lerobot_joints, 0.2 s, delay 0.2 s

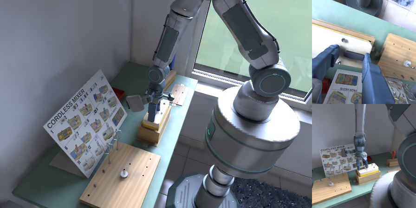R joints -2 40 128 18 12 -9, 444 31 923, 0 7 -100, 13 99 7, 62. Torso joints 319. Base. Camera 351 767 1661, 8 -75 -66, -97 -20 10
{"j1.pos": -2.1, "j2.pos": 40.3, "j3.pos": 127.6, "j4.pos": 18.3, "j5.pos": 12.1, "j6.pos": -8.6, "grip.pos": 69, "t1.pos": 319.5, "forward.pos": 0.0, "left.pos": 0.0, "turn_left.pos": 0.0}

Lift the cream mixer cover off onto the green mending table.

{"j1.pos": -2.1, "j2.pos": 40.4, "j3.pos": 127.5, "j4.pos": 18.1, "j5.pos": 12.2, "j6.pos": -8.4, "grip.pos": 25, "t1.pos": 319.5, "forward.pos": 0.1, "left.pos": -0.1, "turn_left.pos": 0.0}
